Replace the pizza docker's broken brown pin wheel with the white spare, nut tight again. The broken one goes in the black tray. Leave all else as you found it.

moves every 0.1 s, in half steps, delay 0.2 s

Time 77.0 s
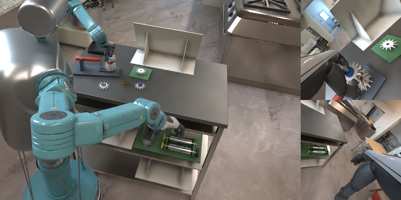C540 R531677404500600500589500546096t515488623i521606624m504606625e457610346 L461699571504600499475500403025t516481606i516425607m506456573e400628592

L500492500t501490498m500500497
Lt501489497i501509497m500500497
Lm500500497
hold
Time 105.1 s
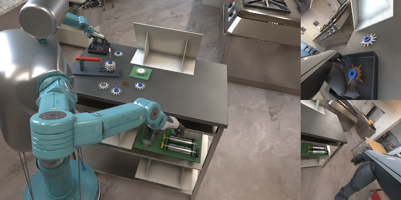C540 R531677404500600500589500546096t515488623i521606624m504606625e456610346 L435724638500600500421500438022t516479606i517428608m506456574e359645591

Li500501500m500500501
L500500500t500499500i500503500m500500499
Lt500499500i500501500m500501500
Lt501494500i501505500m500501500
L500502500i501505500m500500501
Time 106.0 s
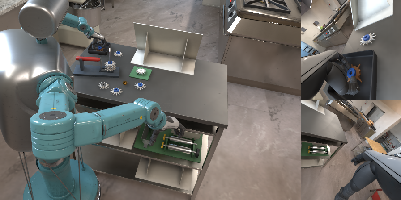C540 R531677404500600500589500546096t515488623i521606624m504606625e456610346 L435725638500600500421500438013t517474606i518435607m506457575e359645591

L500486500t500500499i500502499m500500499
L500482500t500497498i501505498m500500497
L500476500t500493498i501508497
L500468500m500500497
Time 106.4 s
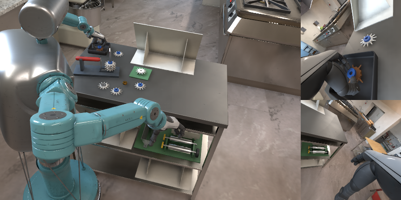C540 R531677404500600500589500546096t515488623i521606624m504606625e456610346 L435722638500600500421500438013t517474606i518436607m506457573e358644591

L500450496500498500500t500494498i501508497m500500497
L497428488500496500500m500500497
L499410477500492500500m500500497
L509402461500490500500m500500497
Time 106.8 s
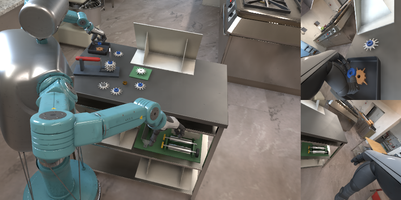C540 R531677404500600500589500546096t515488623i521606624m504606625e456610346 L435712637500600500422500437011t517472606i518436608m506456569e354644590

L524406447500488500500
L539414435500486500500m500500497
L554428428498484501500
L564440425498484501500m500500497
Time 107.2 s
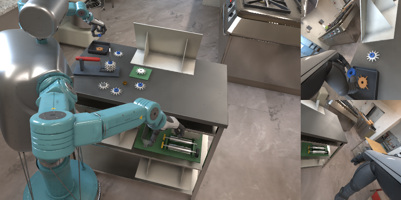C540 R531677404500600500589500546096t515488623i521606624m504606625e456610346 L439692627500600500428501431011t517472606i517436608m506456566e351643588

L571454422498484501500
Re500500500 L578466420500484500500e580466523
L583478422500482500500m500499499
L584486423500482500500
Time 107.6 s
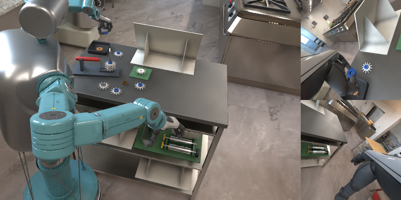C540 R531677404500600500589500546096t515488623i521606624m504606625e456610346 L453682611500600500437500423011t517472606i517436608m506456563e364638593

L587498424498482501500
L590504425500482500500
L591514426500482500500e625476485
L590522429500482500500e622482475
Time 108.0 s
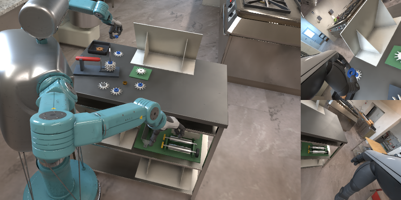C540 R531677404500600500589500546096t515488623i521606624m504606625e456610346 L472681595500600500448500415012t517472606i517436608m506455563e388631594

L590532436500484500500e622498465
L589544442500484500500e615508458
L586554448499484498500
L581566456501484497500
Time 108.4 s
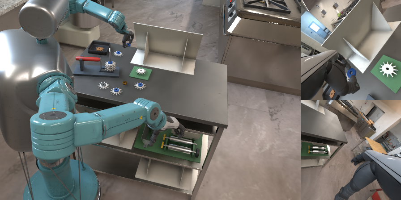C540 R531677404500600500589500546096t515488623i521606624m504606625e456610346 L491687581499600500459500409012t517472606i517436608m506455563e413630587

L571574470502486499500
L554576485500486500500
L537568498499488498500
L522554505501490497500
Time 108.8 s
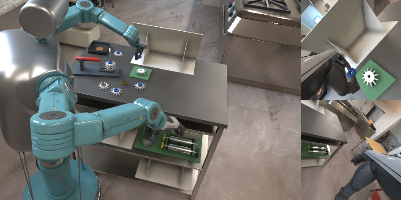C540 R531677404500600500589500546096t515488623i521606624m504606625e456610346 L505702574499600500469499405012t518472606i517436608m506455563e431638577

L511534507502492499500
L505516504
hold
hold
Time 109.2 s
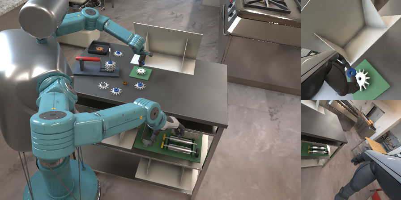C540 R531677404500600500589500546096t515488623i521606624m504606625e456610346 L509710575499600500475500403012t518472606i517436608m506455563e435643573

L493518500e497500502
L490534499
L491540501
L496538500
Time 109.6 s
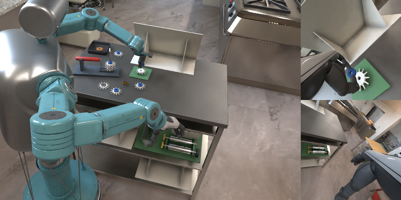C540 R531677404500600500589500546096t515488623i521606624m504606625e456610346 L508713575500600500475500403012t518472606i517435608m506455563e435644574

L500530500
L500522500
L500514500
L500510500
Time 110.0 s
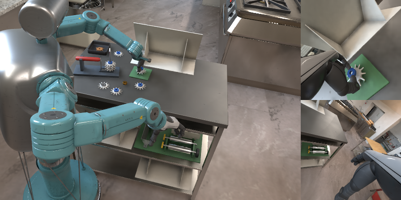C540 R531677404500600500589500546096t515488623i521606624m504606625e456610346 L507720575499600500475500403012t518472606i517436608m506455563e435648573

L500506500
hold
hold
Lt499496499i501507497
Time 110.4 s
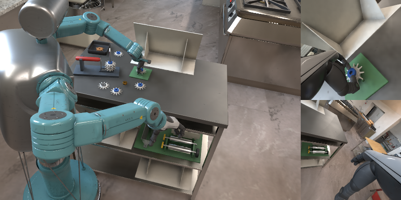C540 R531677404500600500589500546096t515488623i521606624m504606625e456610346 L507721575500600500475500403012t518472606i517436608m506455563e435649573

L500498500t500499499i501502499
L500496500t500501500i500499500
L500494500t500502500
L500490500t500503500i500498500
L500484500500498500500t500503500i500498500
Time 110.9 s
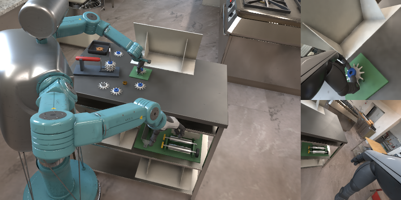C540 R531677404500600500589500546096t515488623i521606624m504606625e456610346 L507721575500600500475500403013t517473607i518434608m506455563e435648573

L502476499500490500500t499505500i499494500m500500502
L502468499500478500500t498510500i499489499m500501506
L502464496501466502500t498511503i498488502
L502466496500462504500m500500506
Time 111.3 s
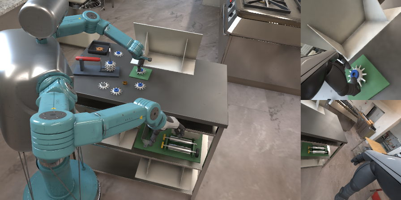C540 R531677404500600500589500546096t515488623i521606624m504606625e456610346 L507716575500600500482500402022t517479607i517428608m506456565e436647572

L501480494499474503500t499504502m500500506
hold
Lm500500503
L500500500
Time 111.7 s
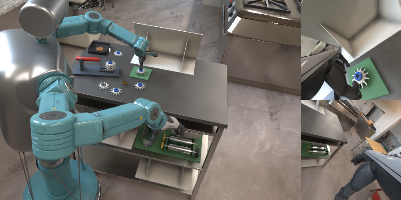C540 R531677404500600500589500546096t515488623i521606624m504606625e456610346 L508711574498600500501500400034t515487609i515420610m506456573e440646568

Lm500500501
L500512500e507498496
L500532500
L500544500
L498544501
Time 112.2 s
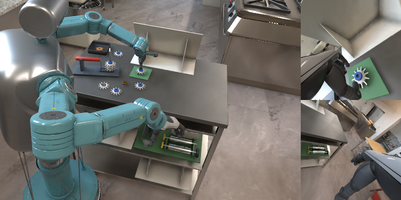C540 R531677404500600500589500546096t515488623i521606624m504606625e456610346 L507713574498600500501500400034t515487609i515420610m506456574e440646568

L499534503
L500524500
L500514500
hold
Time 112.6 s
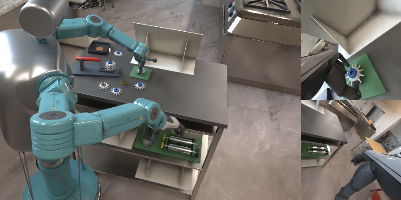C540 R531677404500600500589500546096t515488623i521606624m504606625e456610346 L507721574498600500501500400034t515487609i515420610m506456574e441651566

L500502500
hold
hold
L500504500t501496497i500503497
L500508500t501494497i501505497
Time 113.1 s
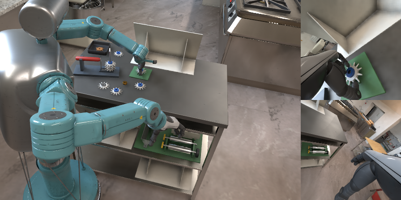C540 R531677404500600500589500546096t515488623i521606624m504606625e456610346 L507723574498600500501500400034t515487609i515420610m506456574e441651566

L500508500
Lt501496499i501504499
Lt500498500i500502500
Lt501494499i501506499m500500498
L500498500t501490498i501510497m500500497
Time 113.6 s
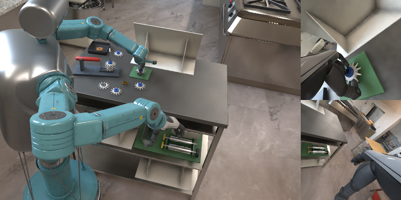C540 R531677404500600500589500546096t515488623i521606624m504606625e456610346 L507723574498600500501500400027t516482606i516424607m506456574e441652566

L500494500t501489498i502511497m500500497
L500488500m500500497
L500480500t501489497m500500497
L500468500i501510497m500500497
L498454501500502500500t502491497i500508497m500500497
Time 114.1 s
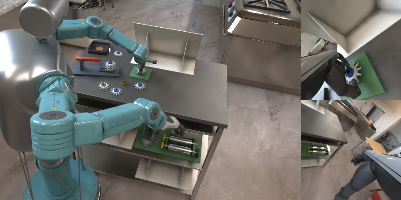C540 R531677404500600500589500546096t515488623i521606624m504606625e456610346 L507722574498600500501500400024t515480607i517427607m506456570e441651567

L488430500501506502500t502494498i500505498m500500497e485454521
L477408498501510502500t503495499i501505499m500500497e477442531
L458394498500510500500t503494499m500500497e458434543
L441396497498510501500t503493498i501506498m500500497
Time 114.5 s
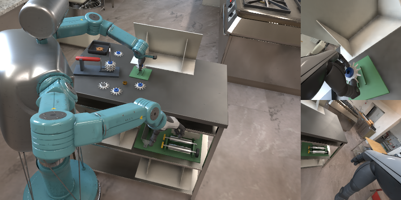C540 R531677404500600500589500546096t515488623i521606624m504606625e456610346 L506710574498600500498500400023t514480607i517427607m506456567e437642571

L421404495499512503500t503491498i501507498m500499498
L406418493499514503500i501508497
L397432494499512503500t502490497i501509497m500499499e413462550
L390444494499512503500t502489497i501510497e410452540
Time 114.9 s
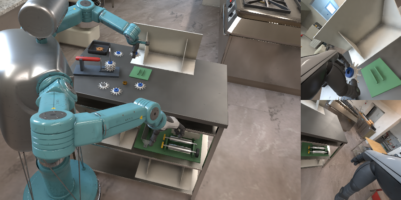C540 R531677404500600500589500546096t515488623i521606624m504606625e456610346 L492689573498600501489501401024t515480607i517427607m506456563e423631582

L391460493499512503500e409460531
L401472494499510503500e419476525
L423490494498510504500
L446500496498508504500
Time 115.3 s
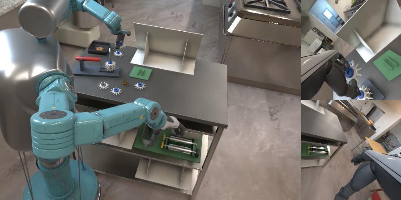C540 R530677404500600500589500546096t515488623i521606624m504606625e456610346 L470678572498600501480501402024t514480607i517427608m506455563e405623589

L471502499499504503500
L490502499t503490497i501509497
Lt503492498i501507498
Lt502494498i500505499
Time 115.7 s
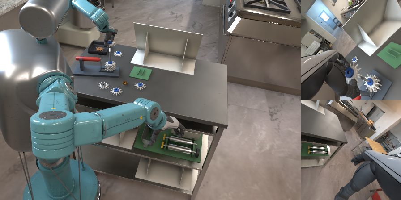C540 R530677404500600500589500546096t515488623i521606624m504606625e456610346 L460678571497600501475500403024t514480607i517427608m506455563e398624591

Lt502495498i500504499m500500501
L500506500
L502520499m500500502
L503530498
